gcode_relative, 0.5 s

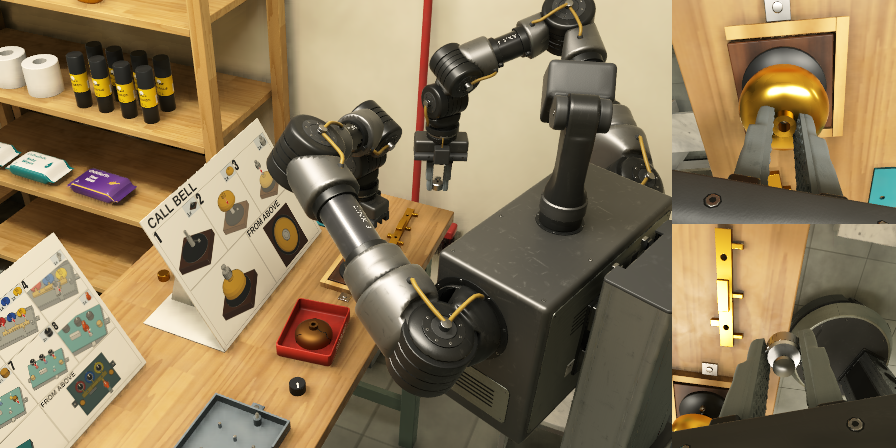R 484 -286 991, 0 0 -100, -74 -67 0, 23. L 503 -63 944, 0 0 -100, 100 4 0, 17. Base. Camera -363 864 1929, 57 -57 -59, -71 -71 -1

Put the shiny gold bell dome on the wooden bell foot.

T1 G91 G1 X0.0 Y0.0 Z0.0 A0.0 B0.0 C0.0 S0.0
T2 G91 G1 X0.4 Y1.3 Z-9.5 A0.0 B0.0 C0.0 S0.0
